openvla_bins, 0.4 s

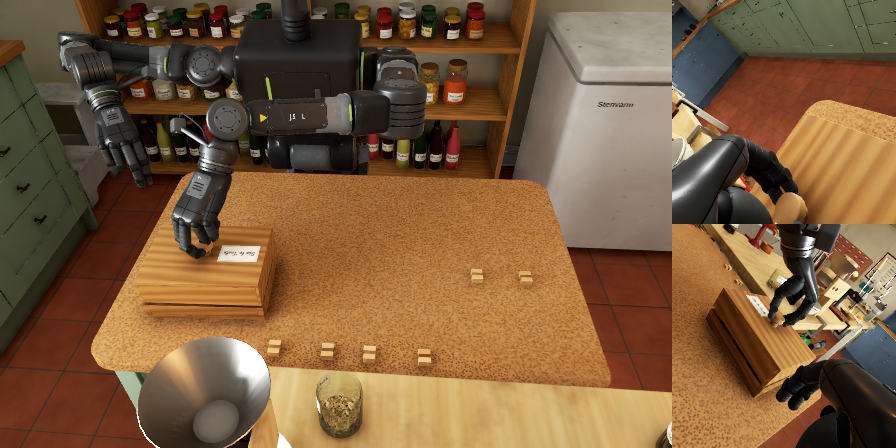R -399 -104 1048, 14 85 50, 45 40 -80, 63, tips 15 8 125, 24 85 126, 7 86 126, -10 40 66, -22 39 60. L -234 33 904, 4 76 65, 50 -58 65, 21, tips 15 -27 124, 23 -64 125, 6 -63 125, -10 -43 56, -22 -42 51. Base. Camera 1590, -3 -75 -66

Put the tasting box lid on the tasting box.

128 128 128 128 128 128 166 128 128 128 128 128 128 128 128 128 128 128 128 128 128 128 128 131 131 128 128 128 15 128 128 128 128 128 128 128 128 128 128 128 128 128 128 128 128 128 128
